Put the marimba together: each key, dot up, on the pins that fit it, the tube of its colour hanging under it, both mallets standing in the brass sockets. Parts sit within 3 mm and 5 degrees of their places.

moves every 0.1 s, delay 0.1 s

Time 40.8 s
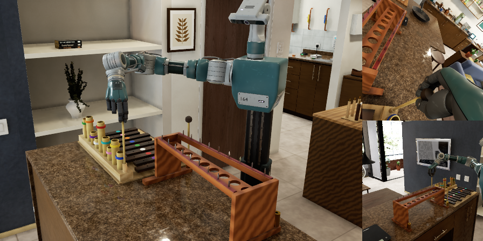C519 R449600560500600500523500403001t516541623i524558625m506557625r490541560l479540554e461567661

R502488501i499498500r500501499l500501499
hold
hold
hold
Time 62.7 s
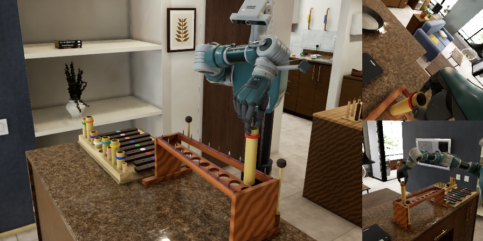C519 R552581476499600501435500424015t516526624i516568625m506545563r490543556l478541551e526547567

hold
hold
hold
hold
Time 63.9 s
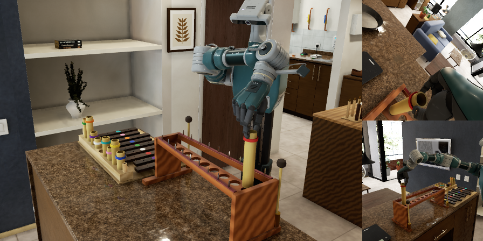C519 R552583477498600500434499425015t516526624i516568625m506545563r490543556l478541551e525548567

R501504501
R501503502
R501503502
R501504502
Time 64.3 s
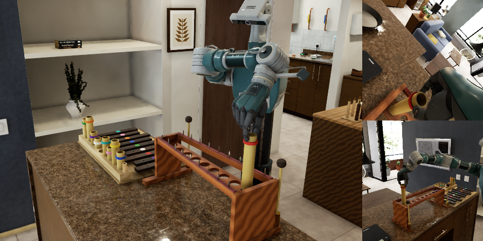C519 R552585477498600500434499425015t516526624i516568625m506545563r490543556l478541551e525549566

R500505501
R500505501
R501503501
hold
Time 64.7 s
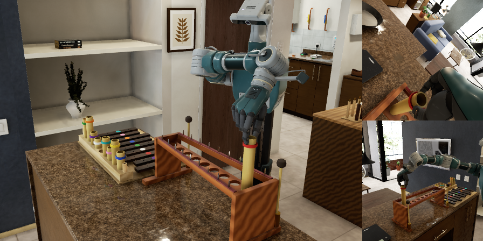C519 R551587477498600500434499425015t516526624i516568625m506545563r490543556l478541551e524550566

hold
hold
R500510502e498503500
R500521502t500512498e496508499
R500533501e494516498
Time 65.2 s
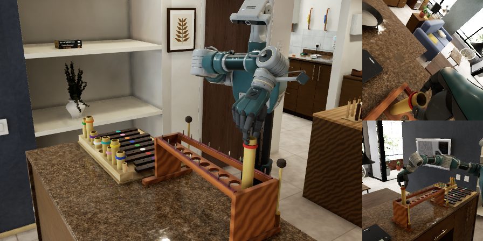C519 R552589477497600500434498425015t516526624i516568625m506545563r490543556l478541551e524550566

R501538501e495520496
R501542501e495522497
R501542501e495528497
R501541502e496531497
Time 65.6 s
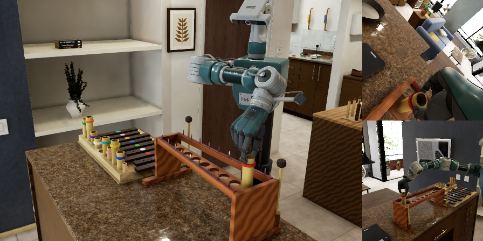C519 R552604477498600500434499425015t515526624i516567625m506545563r490543556l478541551e521557565

R500538502
R500529501
R501519501t501509498i501491498
R501509501t500503499i500497499
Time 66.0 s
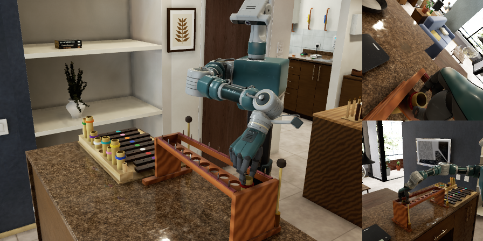C519 R551619477498600500434499425015t515526625i516567625m506545563r490543556l478541551e520568564

Rt500499500i500501500
Rt500499500i500501500
Rt500498500i500502500
Rt500498500i500502500
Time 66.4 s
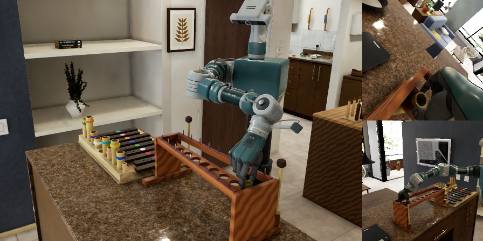C519 R552622477498600500434499425018t515524625i515569625m506545563r490543556l478541551e520569564

Rt500496500i500503500
Rt500496500i500502500m500500502r500499501l500499501
Rt500497500m500499505r500499502l501498503
Rt500499500i500501500m500498507r500498506l501498505
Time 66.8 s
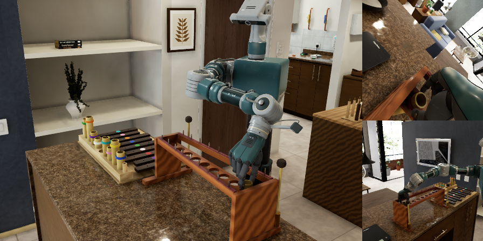C519 R551622477498600500434499425023t515520625i515572625m506545564r490542556l478541551e520569564

Rm500499507r500499504
Rm500500506
Rr500498503l500500502
Rr500498503
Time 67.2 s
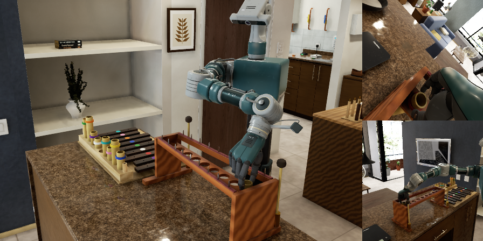C519 R551622477498600500434499425023t515520625i515573625m506543572r490541561l479539556e520569564

Rm500500501r500499503l500500502
R501498502
R501488502r500501502l501500502
R500475502500500499500
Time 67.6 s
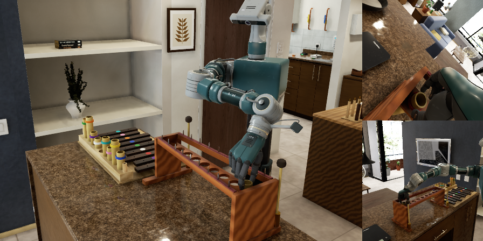C519 R552621477498600500434499425023t515520625i515573625m506543574r490539564l478539558e520569564

R498462503500500498500
R494458508t500497500i500503500
R479469521500500499500e471482513
R462485535500501499500t500498500e450490523
